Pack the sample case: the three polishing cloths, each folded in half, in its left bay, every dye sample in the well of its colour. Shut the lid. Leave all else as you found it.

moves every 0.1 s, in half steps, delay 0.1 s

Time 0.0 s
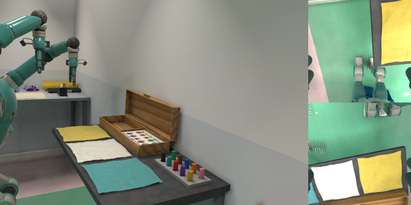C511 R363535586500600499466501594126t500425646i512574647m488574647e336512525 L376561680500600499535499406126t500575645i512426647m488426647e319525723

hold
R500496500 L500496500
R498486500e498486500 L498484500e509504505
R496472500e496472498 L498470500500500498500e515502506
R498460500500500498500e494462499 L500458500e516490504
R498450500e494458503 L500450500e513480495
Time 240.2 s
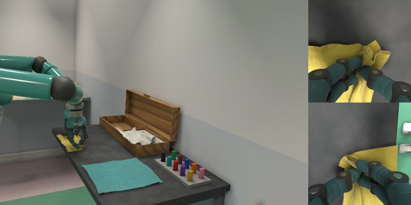C511 R412623571506600505413508451000t500492646i512502647m488504646e417543497 L397622612506600503588493548000t500507646i512495647m488495648e337536650

R503510492
R501510492
R498508489 L495506507
R494508487
R492508485 L494506505
R491508484 L493506504
R488506484 L491506505
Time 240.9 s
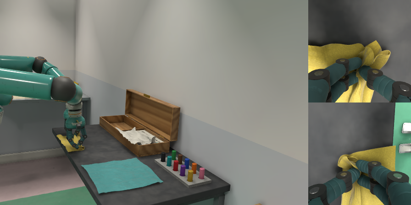C511 R411623570506600505413508451000t500492646i512502647m488503646e417543496 L396622612506600503588493548000t500507646i512495647m488495648e336536650

R488506484
R488506484 L492506507
R491506484 L491506505
R495506486
R497506487
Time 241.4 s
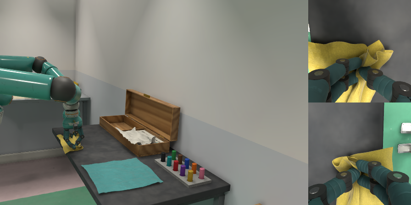C511 R408623568506600505413508451000t500492646i512502647m488503646e418543495 L395622611506600503588493548000t500507646i512495647m488495648e336536650

hold
hold
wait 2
L494506508
R499508487 L492506507
L490506506
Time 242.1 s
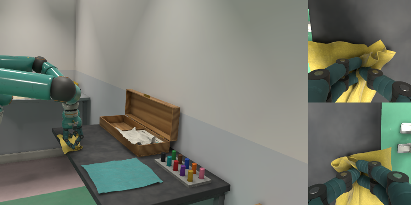C511 R407623568506600505413508451000t500492646i512502647m488503646e418543495 L395622611506600503588493548000t500507646i512495647m488495648e336536650

R498506489 L488506505
R498506489 L487506503
R498506489 L484506503
R498506489 L484506503
R498506489 L487508503
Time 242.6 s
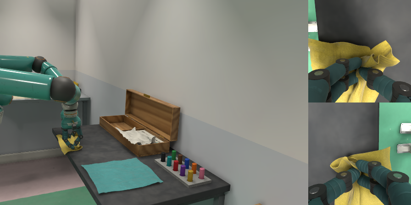C511 R407623568506600505413508451000t500492646i512502647m488503646e418543495 L393622610507600503588493548000t500508646i512495647m488495648e335535651

R498506489 L488508505
L490506504
hold
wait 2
R501504492t500523487i500482490m500486492 L495504507t500477486i500518490m500520489
R502500493t500508494i500497495m500499497 L497500508t500492494i500504496m500505495
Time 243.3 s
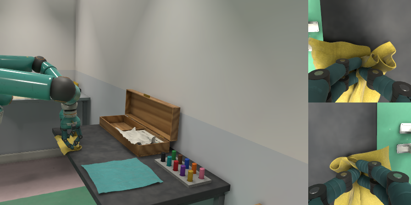C511 R406623567506600505413508451000t500492646i512502647m488503646e418543495 L392622609506600503587493548000t500508646i512495647m488495648e335535651

R503498495t500490499i500514499m500514501 L498498507t500510499i500488499m500488498e498490501
R505498496t500484500i500518499m500519501 L498496507t500516500i500482500m500483499
Rt500482501i500520500m500519501 L501496504t500518501i500482500m500483499
Rt500490501i500512501m500510501 Lt500511501i500489501m500490501
R498500501t500497500i500505501 Lt500503500i500496500m500497500
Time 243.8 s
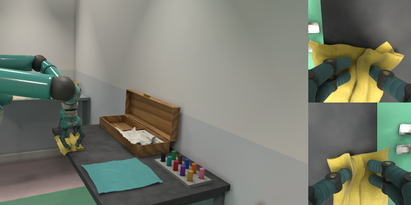C511 R407622567506600504413507452030t500476645i512522646m488523646e418542494 L392622610506600504587493548031t500525645i512477646m488477646e335534651

hold
Rm500499500 Lt500499500i500501500
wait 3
R500494500 L499494498
R500486500 L497488500500500497500
R500476497500500497500e503478497 L498478501502500496500
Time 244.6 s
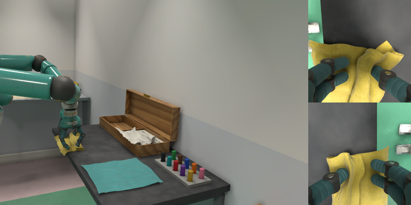C511 R407621567506600504413507452031t500476645i512523647m488523647e418541495 L392621610506600504587493548030t500524645i512477646m488477646e335533651

R499472496502500496500 L496470501502500496500
R497466497503500495500 L494466500502500496500
R497464497503500495500 L494464500503500495500
R499474496505500493500 L492476497505500493500
R496486495505500490500 L489488496505500490500
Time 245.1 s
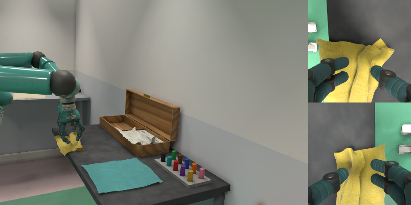C511 R407612566511599506413512452031t500476645i512523647m488523647e418536492 L391612610511599506587488548030t500524645i512477646m488477646e332528653

R493496492505500488500 L486496496506500489500
R492500491508500485500 L482498495508500485500
R489502488508500485500 L476502491510500484500
R487502488508500485500 L472502490508500485500e494492502
R484504488510500484500 L468502488508500485500
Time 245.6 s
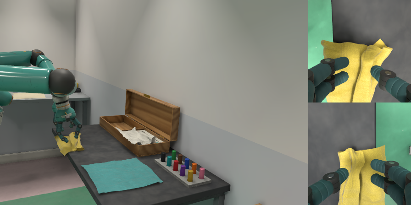C511 R405611564523597513416526453031t500476645i512523647m488523647e418536490 L386612609523596513584473546030t500524645i512477646m488477646e330526655

R481504487510500484500 L467502486508500485500
R482504486507500486500 L467506486507500486500
R485502489506500489500 L471504488506500489500
R488502492503500492500 L479502492505500493500
R492502494503500495500 L486500493503500495500
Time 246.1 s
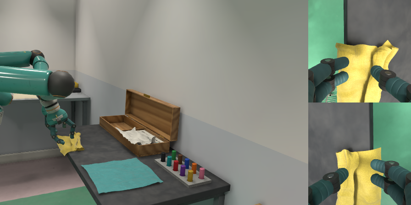C511 R401612561535592520420540455031t500476645i512523647m488523647e418538489 L378612605535592519580460544030t500524645i512477646m488477646e329528656

hold
R499502498
hold
hold
R497500500500500497500t500493500i500507500m500507500 L499502498500500497500t500507500i500493500m500493500
R496502498502500496500e501498507 L496502498502500496500
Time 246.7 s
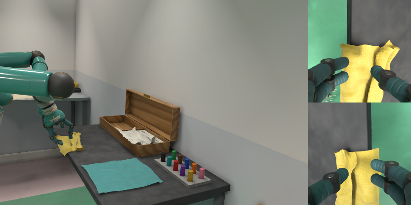C511 R400612561537591521421542456031t500475645i512523647m488523647e418539489 L377612605537591520579458544030t500524645i512477646m488477646e329528656

R492502497503500492500e499502508 L492502497505500493500e506502495
R490502495506500489500e498510507 L490502495506500489500
R488504495508500488500 L488504495507500486500
R488510495508500485500 L485510495508500485500
R489508496510500484500 L490506495510500484500
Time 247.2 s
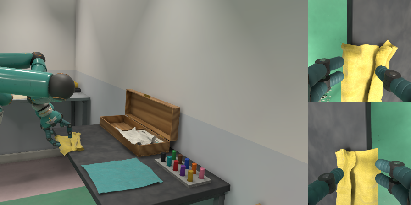C511 R398613560545586525425551458045t500469645i512530647m488530647e418542491 L374613604545586525575449541044t500531645i512470647m488470646e331532654

R492510497510502484500 L490510495508500485500
R493512495510502484500 L492512497508500485500
R493514498508500482500 L495512497510500484500e517528486
R495516497508500482500 L496514498510498484500e517530483
R494518500508500485500e494522524 L496516498508500482500e515534484
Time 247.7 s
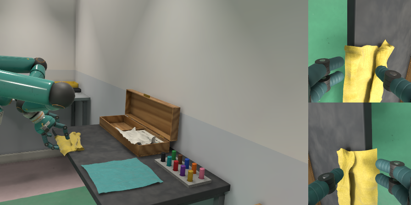C511 R396616559558575532434566464045t500469645i512530647m488530647e417550495 L373615603557576532566435536044t500531645i512470647m488470646e335540651

R491522502509500486500e495482561 L497520500508500485500e512536484
R496522501508500485500e491442599 L499522498508500485500e520528477
R504526499505500485500e478436612 L500528500507500486500e547492448
R507536499505502488500e467456608 L501536502508500488500e569468421
R507536499506502489500e464480590 L505532503506498489500e564472418
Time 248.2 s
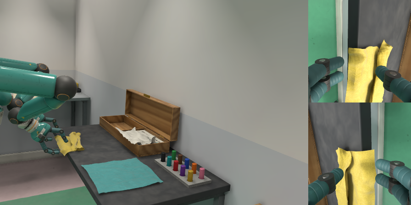C511 R395622559567564538445577469045t500469645i512530647m488530647e412541519 L372622603567564537556423531044t500531645i512470647m488470646e345542640

R506530500505500490500e467496569 L505528503505498490500e546488434
R501524502503500495500e476504545 L503524503503500495500e529500454
R501514502502500496500e484504527 L503516503503500497500e515502471
R500508500e492502512 L501506502502500499500e507502486
hold
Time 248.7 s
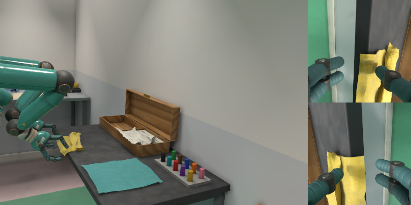C511 R397628560572557540450582472045t500469645i512530647m488530647e406541530 L374628604572558539550418528044t500531645i512470647m488470646e352540628

hold
R500500500 L500500500
hold
R504500502 L503500503
R508500503 L505500503
R514498507 L511498506
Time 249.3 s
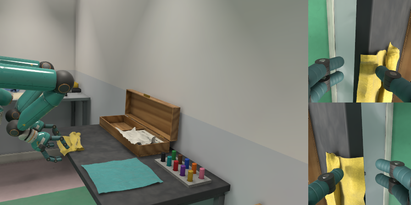C511 R397628560571557540450582472045t500469645i512530647m488530647e407540530 L374628604572558539551418528044t500531645i512470647m488470646e352540629

R518498508 L515496508
R518494508 L515494508
R514492507 L512492508
R510490505 L511488506
R505488503 L507488505
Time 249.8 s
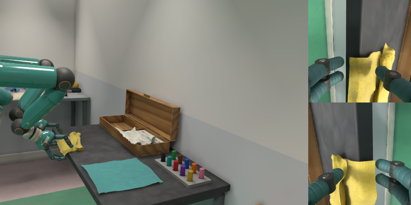C511 R401627562571557540450582472045t500469645i512530647m488530647e408537528 L378626606572558539551418528044t500531645i512470647m488470646e351537631

R504484502 L504486502
R501480502e506488489 L503486500
R501484502e510494484 L501488502
R500490500e508502482 L501492502
R500494500
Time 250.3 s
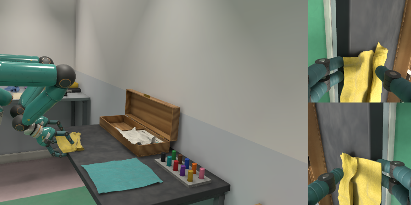C511 R402623562571558540450582472045t500469645i512530647m488530647e409535525 L379622607572558539551418528044t500531645i512470647m488470646e351533632

L500498500
hold
hold
R500502500t500504500i500495500m500495500 L500502500t500496500i500504500m500504500
R500504500t500512500i500487500m500487500 Lt500488500i500512500m500512500
R499506498m500487500 L497506500t500488500i500512500
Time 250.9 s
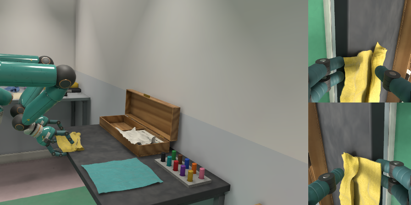C511 R402623562571557540450582472036t500473645i512526647m488525647e410535524 L379622607572558539551418528035t500527645i512474647m488474647e351533632

R496508498t500508500i500492499m500496499e497506508 L496508498t500490500i500511500m500511500
R496510498t500506498i500494498m500494498e495504512 L497508500t500494499i500506499m500504499e506508492
R496510498t500506498i500495498m500494498e495506512 L499508498t500495498i500506498m500504499
R496510495i500495499m500494499e495506510 L499510498t500495499i500505499m500504499
R496510495t500499501i500501501m500501501e492506509 L499510498t500496499i500504499
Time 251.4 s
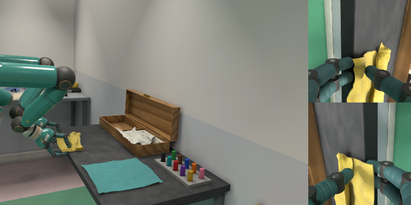C511 R401625561571557540450582472013t500485644i512515645m488515645e408537527 L378625606571558539551418528013t500515644i512485645m488484646e352536630

R496510498t500507498i500494499m500495499e494506508 L499510498
R496510498t500499502i500501501m500500501e495508507 L499510498t500498500i500501500m500502500
R496510498t500504499i500496499m500495499e497508505 L497508500t500504502i500497502m500499501
R499506498t500497502i500502501m500502501e497504505 L497504500t500504502
R499504498i500502501e497502505 L499504498i500498501
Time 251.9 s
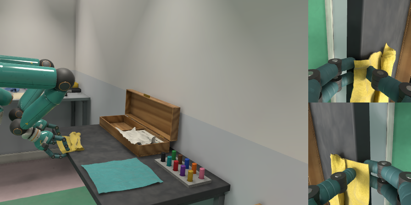C511 R400627561571557540450582472009t500487644i512513645m488512646e407538529 L377627606572558539550418528012t500515645i512485646m488486646e352538630

R500506500t500497501e497502505 L500506500
R501506502t500498501 L500506500
R503506500t500498501 L500506500
hold
R503506500
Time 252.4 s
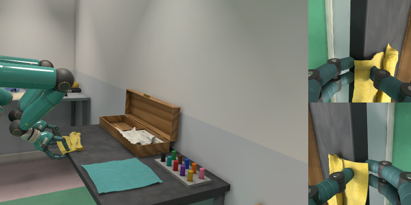C511 R399628561572557540450582472015t500483645i512515647m488515646e407539530 L377628606572557539550418528015t500517646i512485647m488486646e352539630

hold
hold
R503504500t500501500 L499502498t500499499
R500502500 L497502497t500498499
R499502498 L495502497
R497500497 L492500497
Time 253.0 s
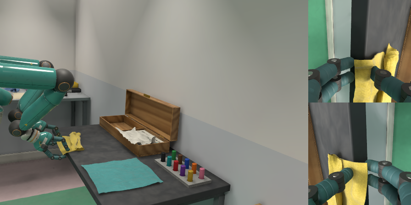C511 R399628561572557540450582472016t500482646i512515647m488515646e407539530 L376628606572557539550418528016t500518646i512485647m488486646e352539629

R497500497t500502500 L490500495t500496499e503500492
R496500498t500503500 L493500495
Lt500496499
Rt500503499 Lt500496499
Rt500504499
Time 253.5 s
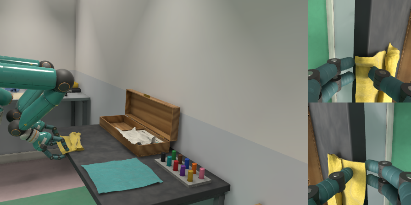C511 R398628560572557540450582472015t500483646i512515647m488515646e406539530 L375628605572558539550418528014t500516646i512485647m488486646e352539628

hold
R500500500t500508499i500496500m500496500 L500500500t500498499i500504500m500503500
R500498500t500503499i500495500 L500498500t500499500i500505500m500504500
R500496500i500495500m500495500 L501494502i500505500m500504500
R503494500i500495500m500495500 L503492503i500505500m500504500
R504494502i500495500m500495500 L503492503i500505500m500504500
R504494502i500495500m500495500 L504494502t500501500i500505500m500504500
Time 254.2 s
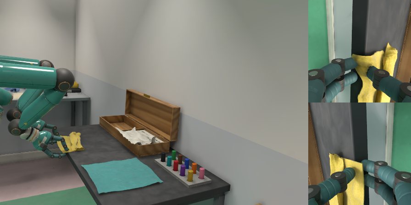C511 R399627560571557540450582472006t500485646i512508647m488508647e407538529 L375626605572558539551418528007t500515646i512492647m488491646e352538629

R503496503i500495500m500495500 Li500505500m500505500
R501498502i500495500m500495500 L501498502i500506500m500505500
R501498502i500495500m500495500 L501498502i500506500m500505500
Rt500506498i500496498m500496498 Li500505499m500506500
R500500500t500516494i500490495m500490495 Lt500494498i500506497m500504498
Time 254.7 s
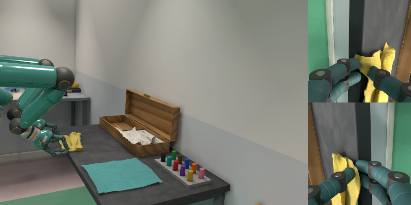C511 R399626561571557540450582472000t500487645i512502647m488502646e407537529 L375626605572558539551418528003t500517646i512496648m488496647e352537629

Rt500511496i500493496m500494497 Lt500484494i500513493m500511494
Rt500504499i500497499m500498499 Lt500476488i500519489m500516490
Lt500477488i500520489m500515491
hold
Rt500505498i500496498m500496498 Lm500513493
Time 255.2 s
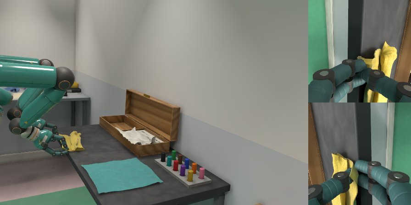C511 R399626561571557540450582472000t500489645i512501646m488502646e407537529 L376626605572558539550418528000t500507642i512506643m488502644e352537629

Rt500504498m500497498 Li500512493
Rt500505498 Lt500484491
Rt500506498i500495498m500496498 Lt500491495i500502497m500504497
Rm500495498 Lt500506501i500487502m500487502
Rt500507497i500494497 L501500502t500517503i500474503m500479503
Rt500508497i500493497m500494498 Lt500520504i500476503m500477503
Rm500494497 Lt500515503i500480502m500481502
Rt500504498i500496498m500497498 Lt500506501m500490501
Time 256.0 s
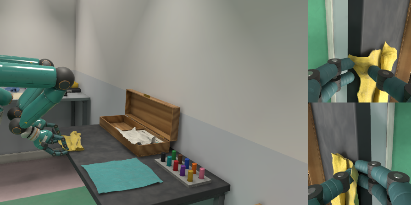C511 R399626561571557540450582472000t500489645i512501646m488501646e407537529 L376626605572558539551418528027t500524646i512481646m488480647e352537629

Lt500501500i500495500m500496500
Rt500505498
Rt500506498i500495498m500496498
Rm500495499 L500498500
Rt500507497i500494497m500494498 L501496502
L503494500
Rt500505498i500496498m500497498 L503496500
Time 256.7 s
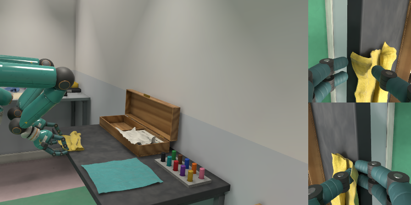C511 R399626561571557540450582472000t500489645i512501646m488501646e407537529 L376625605572558539551418528032t500525646i512476646m488476647e352536629

L503496500
L503496503
L503496503
L501496502
Rt500506498i500495498m500496498 L503496500
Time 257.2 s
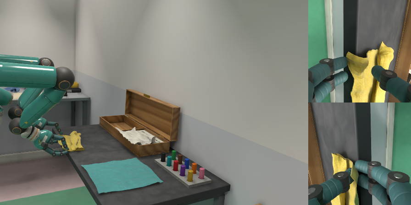C511 R399626561571557540450582472000t500489645i512502646m488502646e407537529 L377624606572558539551418528032t500525646i512476646m488476647e352535630

Rt500504498i500496498
Rt500505498
Rt500506498i500495498m500495498
Rt500507498i500494498
hold
Rt500504498i500496498m500496498
Rt500505498
Ri500495498
Rt500506498m500495498 L500504500
Rt500505498m500496498 L500508500
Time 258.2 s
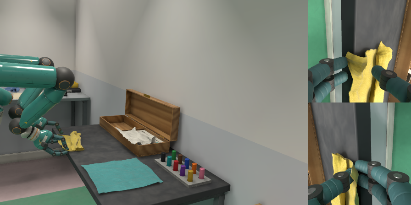C511 R399626561571557540450582472000t500489645i512502647m488502646e407537529 L377624606572558539551418528032t500525646i512476646m488476647e351535630

L500510500
L500510500
L500512500
L501512502
L504512502e503506495
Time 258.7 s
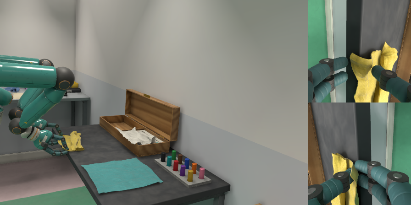C511 R399626561571557540450582472000t500489645i512501647m488502646e407537529 L377627606572558539551418528032t500525646i512476646m488476647e351538630

L507512505e505502493
L507510505e505502493
L505508503e503502495
L503508500e502504493
L500508500e502504493
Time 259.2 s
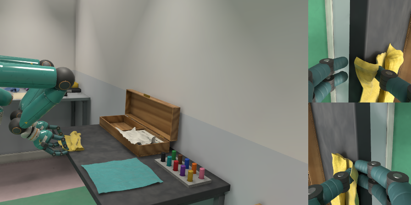C511 R399626561571557540450582472000t500489645i512502647m488502646e407537529 L379629607572558539550418528032t500525646i512476646m488476647e353538628

L500506500
Lt500499500
hold
Rt500506497m500495498 Lt500498500
Rt500505498m500496498
Rt500506498 Lt500497500
Rt500505498 L499504498
Rt500506498 L496504498
Rt500507497i500495497m500495498 L492504497
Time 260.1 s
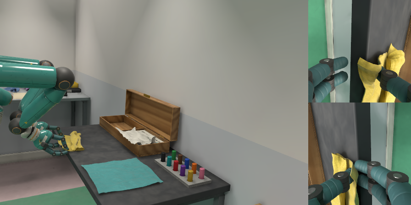C511 R399626561571557540450582472000t500489645i512501647m488501646e407537529 L378630606572557540550418528034t500527646i512476646m488476647e353539628

Rt500505498i500496498m500496498 L489502494t500495499
L488502492
L486502493t500494498
L488502495t500494498
L490502495t500493498
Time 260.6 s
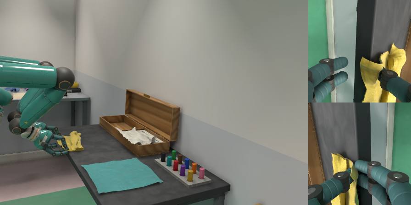C511 R399626561571557540450582472000t500489645i512501647m488501646e407537529 L376630605572557539550418528034t500527646i512476646m488476647e353540627

hold
hold
Lt500493498
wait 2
L496500498t500492498
L496498498
L500496500
L501492502
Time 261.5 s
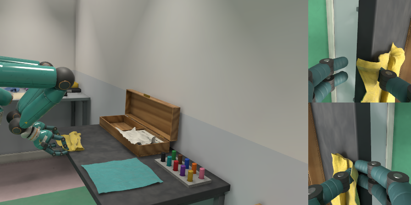C511 R399626561571557540450582472000t500489645i512501647m488501646e407537529 L375629605572557539550418528031t500524645i512476646m488476647e353540627

L503490503
L508488506t500497499
L512490508t500503501
L512492508t500505501e493492514
L508490506t500505501e490496516
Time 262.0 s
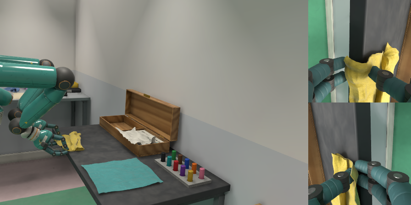C511 R399626561571557540450582472000t500489645i512502647m488501646e407537529 L377627606572558539551418528028t500521644i512476646m488476647e352537630

L503488503e492496515
L501486502t500502501
L500488500
Rt500506498i500495498 L500490500
Rt500505498 L500494500
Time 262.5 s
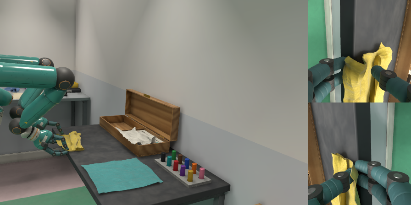C511 R399626561571557540450582472000t500489645i512502647m488501646e407537529 L378624607572558539551418528032t500525646i512476646m488476647e351535632

hold
hold
hold
L500500500t500495500i500505500m500505500
L499498498
Lt500494500m500505500
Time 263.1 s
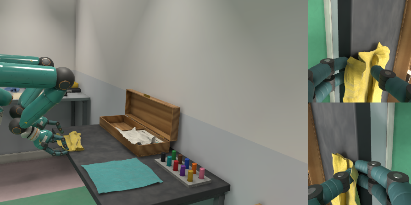C511 R399626561571557540450582472000t500489645i512502647m488502646e407537529 L378623607572558539551418528026t500522646i512479646m488479647e351534632

L497498500t500495500i500505500m500505500
L497498500t500499500i500501500m500501500
L497498500t500493497i500505498m500506498
L499498498t500499500i500502500m500502500
L499496498t500494498i500504499m500504499
